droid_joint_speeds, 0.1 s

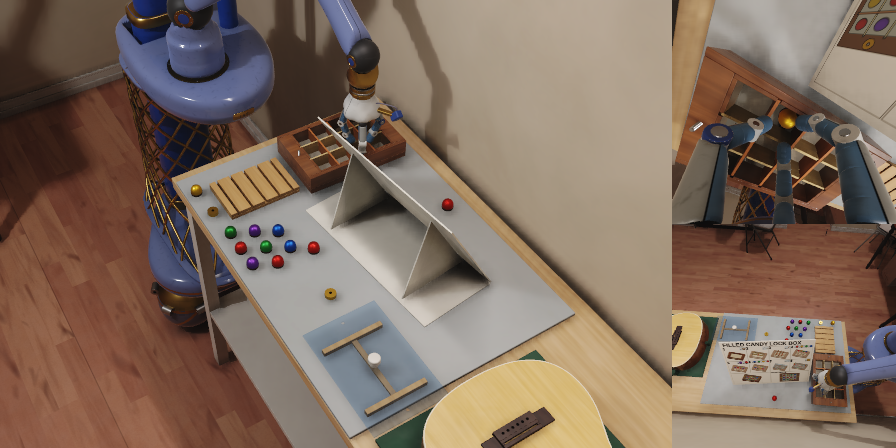R joints -47 41 -28 99 25 47 98, 492 219 77, 0 0 -100, -1 -100 0, 32, tips 0 -24 146, 21 12 147, -21 12 147. Torso joints 531. Base. Camera 1756 -648 1441, -57 36 -73, 53 85 0

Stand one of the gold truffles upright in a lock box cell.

[-0.06, -0.07, -0.09, -0.04, -0.01, 0.13, 0.01, 0.77, 0.000, 0.000, 0.000, 0.000, 0.000, 0.000, 0.000, 0.000, 0.000, -0.002, 0.000, 0.000, 0.00]
